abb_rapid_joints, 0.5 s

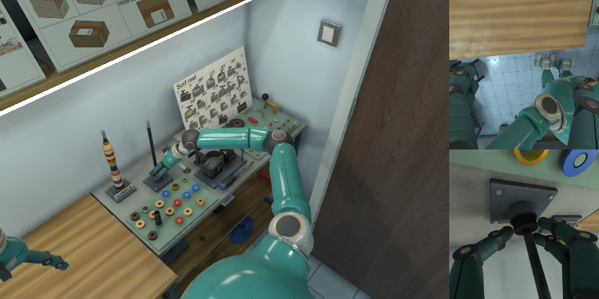R joints 109 70 -81 89 97 -43 -73, 680 -162 50, 44 43 -79, -48 86 20, 28, tips 0 -24 145, 12 27 147, -12 17 144. L joints 54 141 14 98 -32 115 -58, 293 328 396, 0 0 -100, 0 -100 0, 126, tips 0 75 145, 12 -74 147, -12 -74 147. Torso joints 355. Base. Camera -176 228 1058, 55 -46 -70, -64 -77 1
T_ROB_R: MoveAbsJ [109.2,70.3,-81.4,89.0,96.7,-43.0,-72.8], vmax, fine, tool0;
T_ROB_R: g_MoveTo 28.4;
T_ROB_R: Set_thumb [0.0,-23.9,145.0];
T_ROB_R: Set_index [11.5,26.7,146.8];
T_ROB_R: Set_middle [-11.5,16.6,144.2];
T_ROB_L: MoveAbsJ [54.0,141.0,14.2,97.6,-31.9,115.1,-57.6], vmax, fine, tool0;
T_ROB_L: g_MoveTo 126.1;
T_ROB_L: Set_thumb [0.0,75.1,145.4];
T_ROB_L: Set_index [11.5,-74.1,146.5];
T_ROB_L: Set_middle [-11.5,-74.1,146.5];
Set_torso [354.6];
Set_base [0.0,0.0,0.0];

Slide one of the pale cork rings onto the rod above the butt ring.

T_ROB_R: MoveAbsJ [109.0,72.0,-81.2,91.1,96.5,-43.0,-72.3], vmax, fine, tool0;
T_ROB_R: g_MoveTo 39.3;
T_ROB_R: Set_thumb [0.0,-28.8,146.0];
T_ROB_R: Set_index [11.5,27.7,146.8];
T_ROB_R: Set_middle [-11.5,27.5,146.6];
